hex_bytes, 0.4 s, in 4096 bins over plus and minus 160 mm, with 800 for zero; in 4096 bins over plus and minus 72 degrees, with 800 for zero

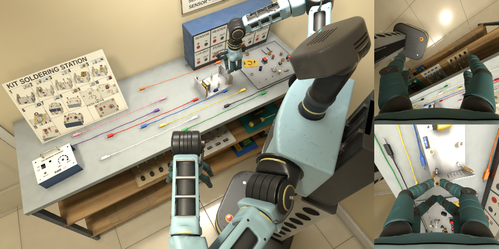R 171 857 868, 2 100 0, -31 0 95, 5, tips 19 -10 131, 19 12 131, -19 6 130, -19 -5 130. L -31 747 283, -1 100 0, -99 -1 14, 112, tips 19 66 131, 19 -66 131, -19 -66 131, -19 66 131. Base. Camera 963, -4 84 54, 100 5 0

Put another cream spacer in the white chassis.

8088078257FA804801FFF8008008008007E47EB800800800800800800800800800800800800000800800800800800800800800800800800800800800800
